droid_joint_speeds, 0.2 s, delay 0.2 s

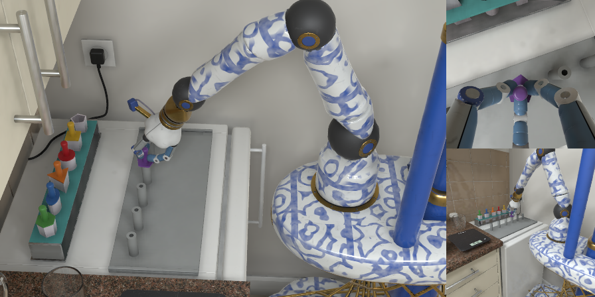R joints -32 18 -37 124 5 13 134, 537 -46 960, 47 -17 -87, -70 -67 -25, 11, tips 0 -13 146, 11 6 146, -12 7 146. Torso joints 523. Base. Camera 278 1157 2091, 4 -74 -68, -100 -6 0

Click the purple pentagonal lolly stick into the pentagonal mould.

[-0.17, -0.32, -0.13, -0.19, -0.54, 0.46, 0.43, 1.00, 0.000, 0.000, 0.000, 0.000, 0.000, 0.000, 0.000, 0.000, 0.000, 0.002, 0.000, 0.000, 0.00]
